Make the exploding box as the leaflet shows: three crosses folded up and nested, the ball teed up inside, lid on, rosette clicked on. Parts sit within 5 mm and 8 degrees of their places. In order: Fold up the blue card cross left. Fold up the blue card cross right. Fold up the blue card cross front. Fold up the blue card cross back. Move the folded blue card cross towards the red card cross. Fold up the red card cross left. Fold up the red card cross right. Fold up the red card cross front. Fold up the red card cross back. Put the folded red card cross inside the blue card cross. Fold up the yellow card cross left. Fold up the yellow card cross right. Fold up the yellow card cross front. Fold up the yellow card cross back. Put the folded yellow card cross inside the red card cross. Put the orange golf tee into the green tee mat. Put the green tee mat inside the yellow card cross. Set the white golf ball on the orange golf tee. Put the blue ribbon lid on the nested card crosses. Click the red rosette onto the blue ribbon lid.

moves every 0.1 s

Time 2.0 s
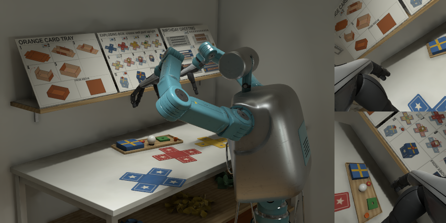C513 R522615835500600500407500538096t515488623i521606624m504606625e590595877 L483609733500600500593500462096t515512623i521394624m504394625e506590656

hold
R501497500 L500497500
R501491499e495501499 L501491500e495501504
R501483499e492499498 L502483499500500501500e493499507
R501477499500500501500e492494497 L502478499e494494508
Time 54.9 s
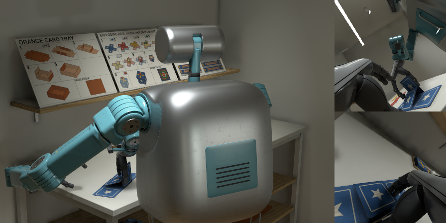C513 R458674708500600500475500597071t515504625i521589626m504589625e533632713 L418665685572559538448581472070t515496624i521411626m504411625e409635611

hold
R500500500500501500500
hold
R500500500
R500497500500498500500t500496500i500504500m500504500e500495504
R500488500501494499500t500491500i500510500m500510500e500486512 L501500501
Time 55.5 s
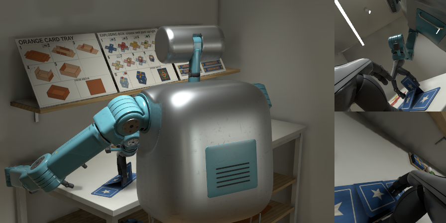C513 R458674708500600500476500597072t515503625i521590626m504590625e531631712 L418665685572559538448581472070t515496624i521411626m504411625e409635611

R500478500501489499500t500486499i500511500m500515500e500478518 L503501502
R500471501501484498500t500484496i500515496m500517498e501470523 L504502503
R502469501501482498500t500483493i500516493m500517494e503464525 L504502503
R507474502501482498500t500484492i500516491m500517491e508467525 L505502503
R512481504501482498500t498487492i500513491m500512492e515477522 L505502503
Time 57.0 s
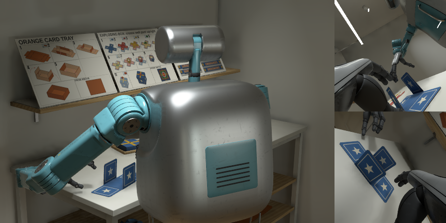C513 R491662719505599513406501535096t514473614i521621614m504622615e576609740 L426668691572559538448581472070t515496624i521411626m504411625e412638613

R522516507501482497500 L504502503
R515521505501482498500 L503502502
R509526503501483498500 L502501502
R504528501501485498500 L503501502
R501523500501488498500
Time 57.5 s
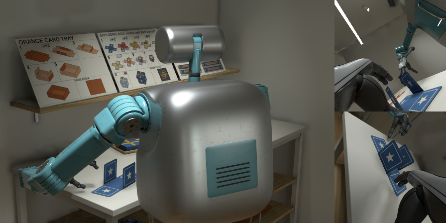C513 R498674721505599516400504503096t514473614i521621614m504622615e586609739 L428668692572559538448581472070t515496624i521411626m504411625e412639613

R500516500501491499500 L501501501
R500508500
R500503500500499500500 L501500500
hold
hold
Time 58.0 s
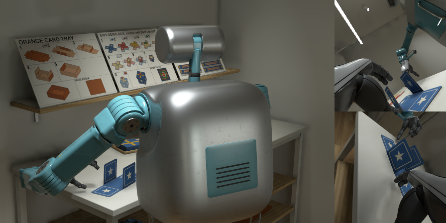C513 R498678721504598518400505495096t514473614i521621614m504622615e586610738 L428669692572559538448581472070t515496624i521411626m504411625e413639613

hold
R501500500 L500500501 B500499502
R502500499500501500500 L500500502501501500500 B501498504
R503500499500502500500 L501500503 B501497507
R503500499500502500500 L502500504500502500500 B502496509
R504499498500502500500 L502500504500503500500 B502494512
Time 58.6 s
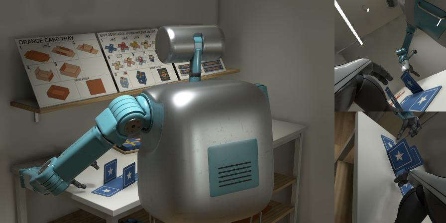C513 R498678721504598518400505495096t514473614i521621614m504622615e586611740 L428669692572558538448581472070t515496624i521411626m504411625e414639614

R505500498500503500500 L502500505500503500500 B502493514
R506500498500504500500 L503500506500503500500 B503492516
R506500497500504500500 L503500507500504500500 B504492518
R507500497500504500500 L502500508500504500500 B504491519
R507500497500504500500 L502500508500504500500 B503490520
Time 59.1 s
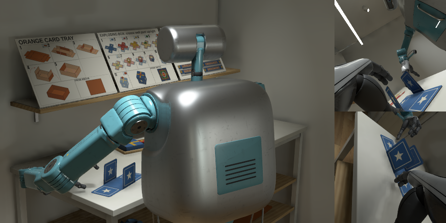C513 R498678721504598518400505495096t514473614i521621614m504622615e583612747 L428669692572558538449581472070t515496624i521411626m504411625e418639617

R508500496500504500500e503500500 L504500508500505501500 B503490521
R508500496500504500500 L504500508500505501500 B504490522
R508500497500505500500 L503501508499505500500 B504489523
R508500497500505500500 L503500509500504500500 B504489523
R508500496500504500500 L504499509500504500500 B504490522
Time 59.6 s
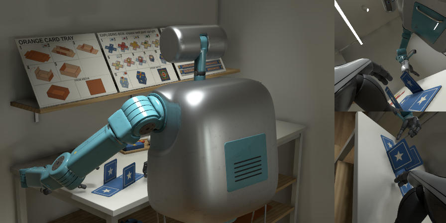C513 R498678721504598518400505495096t514473614i521621614m504622615e579614755 L428669692571559539448581472070t515496624i521411626m504411625e423637622

R507500496500504500500 L503500508500505500500 B504490521
R507501497500504499500 L502501507500504500500 B504490520
R507501497500504499500 L503500507500504500500 B504491519
R506500497500504500500 L502499506500504500500 B503492517
R505499497500503500500 L502500506500503500500 B503493515
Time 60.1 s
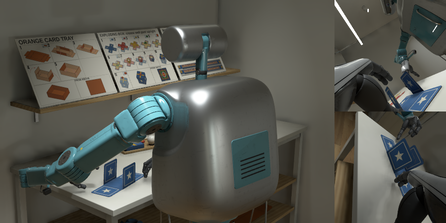C513 R498678721504598518400505495096t514473614i521621614m504622615e574616762 L428669692572558538448581473070t515496624i521411626m504411625e427635628

R505500498500503500500 L502500505500503500500 B502493514
R504500499 L501500504 B502494512
R503500499500502500500 L501500504499502500500 B502496509
R502500499 L501500502 B501497506
R501500499 B500498503
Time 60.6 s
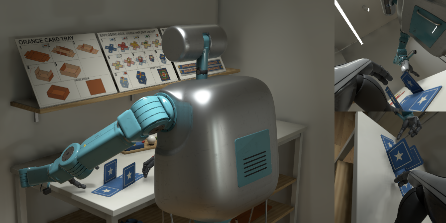C513 R498678721504598518400505495096t514473614i521621614m504622615e571617766 L428669692572559538449581472070t515496624i521411626m504411625e429633632

L501500500
hold
hold
hold
R496497507500495500500 L503498497500495500500
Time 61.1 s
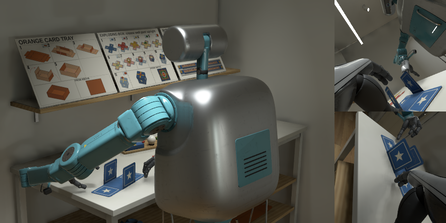C513 R498678721504598518400505494096t514473614i521621614m504622615e571617766 L428669693571559539449581471070t515496624i521411626m504411625e429633632

R492495513500491500500 L507495493500490500500
R488494518500487500500 L509493489500486500500
R485494523500484500500 L510493489501484500500
R483496526500482500500 L511495489501484500500
R481499526499481500500 L512498488501483499500
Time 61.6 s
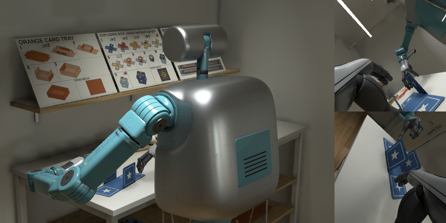C513 R492676731500598518405506470096t514473614i521621614m504622615e573607769 L433666688560559554456581460070t515496624i521411626m504411625e434642603

R480502526499482500500 L511501488500483499500
R481504524500483500500e484481503 L511503488500484500500
R484506520500485501500e483485501 L510505489501485500500e518500464
R487505516500489501500 L509506490501486500500
R492504510500493500500 L507506493500490500500
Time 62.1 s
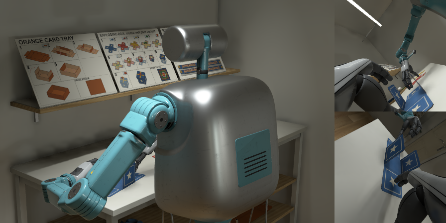C513 R482678744494598517418505443096t514473614i521621614m504622615e566599770 L438668682540559570471581449070t515496624i521411626m504411625e443643581

R496502504
hold
hold
hold
hold
R500507500 L502506504501500500500
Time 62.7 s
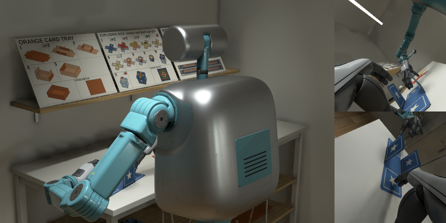C513 R481678744494598517419505441096t514473614i521621614m504622615e564599770 L438669682539559571472581448070t515496624i521411626m504411625e445643579

R500513499 L504511507
R500514499 L504511508
R501510500 L503507506
R501507500 L503504505
R501507500 L503503506
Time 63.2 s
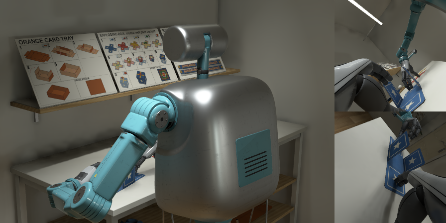C513 R481682744492598516419503442096t514473614i520622614m504622614e564601770 L440672685539558571472581449068t515493624i521411626m504411625e446646583

Ri501500501 L504502507t500503500
Rm501500502 L504501507t500504500
Ri501499501 L503497506501499499500t500503500
L503493505503500498500t500502500
Ri501499500 L501489503506500497500
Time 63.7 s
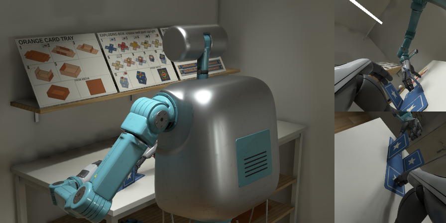C513 R481682744491598515419502442096t514473614i521622614m504622615e565602770 L441671687539558572472581449075t515501624i521411626m504411625e447647583

L500485501508500496500t500496501
Ri501499500 L502484502507500496500t500494501e501502500
L503484505t500492501e498499500
L504484509500500500500t501490501
Ri501500501m501501501 L506484512496500502500t501488501
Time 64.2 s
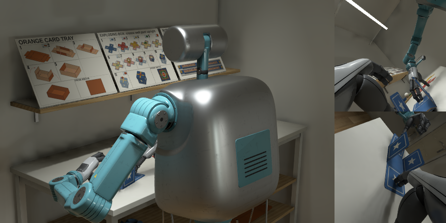C513 R481682744491598516419502442096t514473614i521621614m504621615e565602770 L442662689540552575475585454076t515502624i521411626m504411625e446646582

L509487516492501504500t501488501
R501506500m502501501 L510488519490501505500t501489501
L511490523487500504500t501491500
R501506500502499497500 L512492526486500502500
Ri501500500 L512495526486501501500t500499500
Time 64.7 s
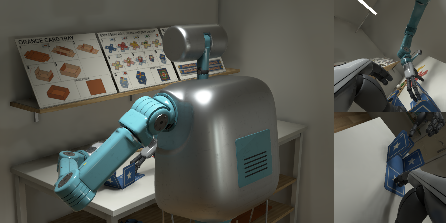C513 R481682744491598516419502442096t514473614i521621615m503622616e565602770 L445656696536569563468572439062t515488624i521411626m504411625e434636585

L511497525486501500500t500504501e474481526
L511499524486501500500t500508501e478483528
Rm503500501 L510501524487501500500t501510501e484489530
L509503521491500498500t501512500e492496527
Ri500499500 L508505518495500496500t500513499
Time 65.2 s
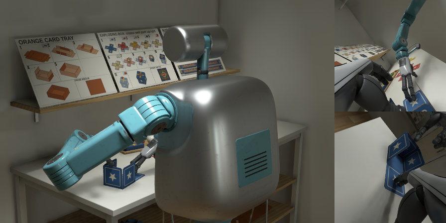C513 R481682744491598516419502442096t514473614i522622614m504622616e565602770 L452655709536583542466553422066t516492625i521411626m504411625e424629600

L506505516500499494500t500507499
Rm502500500 L504504513504498492500t499501500
L504504511509498492500t500498500
L504505510513497492500
L503510508514496493500
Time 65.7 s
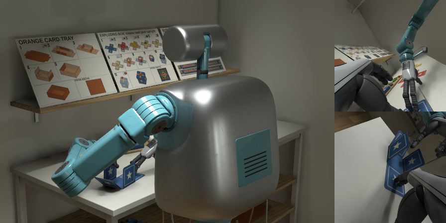C513 R481682744491598516419502442096t514473614i522622614m504622615e565602770 L455657716546573551476565428071t515496624i521411626m504411625e430638605

L502515506514496493500
Rm503499501 L502519505512497494500
L502521505509498495500
L502521505505499498500
R501504499 L502519504
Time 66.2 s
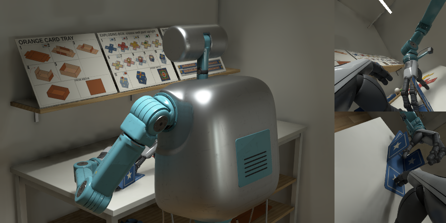C513 R481682744491598516419502442096t514473614i522622614m504622615e565602770 L457666720550557565487579441070t515496624i521411626m504411625e445652607

R501498500i499499501 L501512502
R501492500
R501491500
Rm498500500
hold
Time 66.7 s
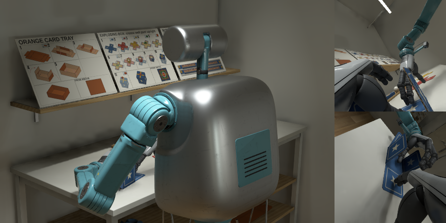C513 R481680744493598517419505441096t514473614i521621615m506622616e565600770 L457669720549557566486579441070t515496624i521411626m504411625e447653608

hold
hold
hold
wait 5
L496492493e493495491
L493484487500500502500e488491483
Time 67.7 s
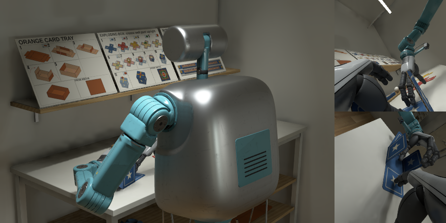C513 R481680744494598517419505441096t514473614i521621615m505622616e565600770 L456666718549558565486579441070t515496624i521411626m504411625e446652607

L493482483499500508500e484486479
L495486481497501513500e480482477
L495491480495502515500
L495495480493501516500
L494496480492501516500
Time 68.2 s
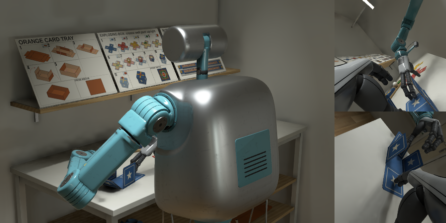C513 R481680744494598517419505441096t514473614i521621615m505622616e565600770 L452661708533574559466568435070t515496624i521411626m504411625e435642595

L494496480491500515500
L496498488494500509500
L498499496
hold
hold
hold
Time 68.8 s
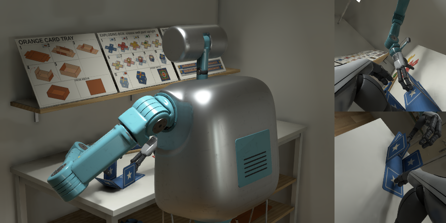C513 R481680744494598517419505441096t514473614i521621615m505622616e565600770 L450661703524580554459559431070t515496624i521411626m504411625e429633591

R501500500500501500500 L501501501 B500499501
R503500500 L501501501500501500500 B501498505
R505500500500502500500 L502500502500503500500 B502495510
R506501499500503500500 L502500504500503500500 B502493514
R508501499500503500500 L503500504500503500500 B502492517
